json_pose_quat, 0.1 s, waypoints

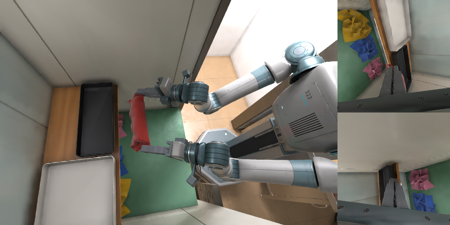R 759 -194 1226, 75 -38 -54, -48 25 -84, 3. L 758 48 1227, 80 -27 -53, 53 -7 84, 3. Base. Camera 761 171 1850, -16 -38 -91, -98 14 12
{"right": {"position": [0.759, -0.194, 1.226], "rotation": [0.253, -0.457, 0.748, -0.410], "gripper": 0.003}, "left": {"position": [0.758, 0.048, 1.227], "rotation": [0.407, 0.684, 0.546, 0.262], "gripper": 0.003}, "base": [0.000, 0.000, 0.000]}

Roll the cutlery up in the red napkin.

{"right": {"position": [0.760, -0.195, 1.229], "rotation": [0.255, -0.462, 0.744, -0.410], "gripper": 0.004}, "left": {"position": [0.760, 0.047, 1.230], "rotation": [0.410, 0.685, 0.543, 0.262], "gripper": 0.004}}
